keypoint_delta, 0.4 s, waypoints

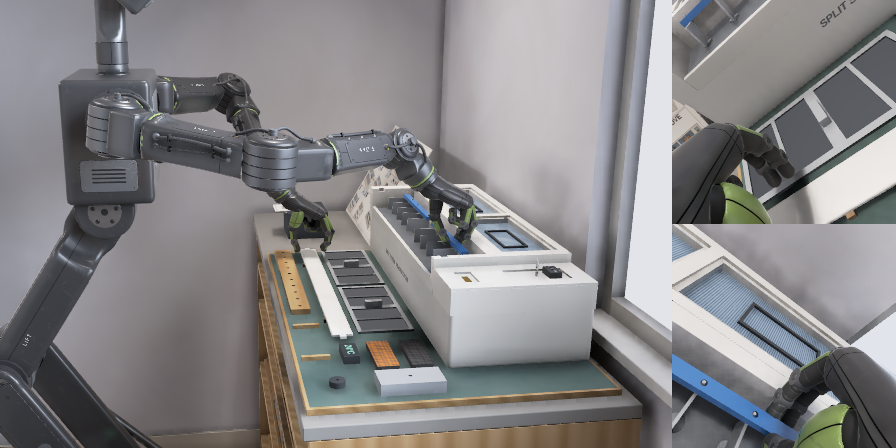R 234 459 1601, 8 100 5, 99 -9 15, 9, tips 15 35 124, 24 59 125, 7 59 125, -10 43 56, -22 42 51. L -57 587 1964, 3 100 1, -99 3 -16, 48, tips 15 -15 124, 23 -78 125, 6 -78 125, -10 -40 66, -21 -40 59. Base. Camera 639, 0 26 97, 100 -1 0

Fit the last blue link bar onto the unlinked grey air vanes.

R500504500494500499506500501t500498500i500504500m500504500r500500500l501499501 L500500500505500501496500499t500500500i500500500r500500500l500500500 B500500500
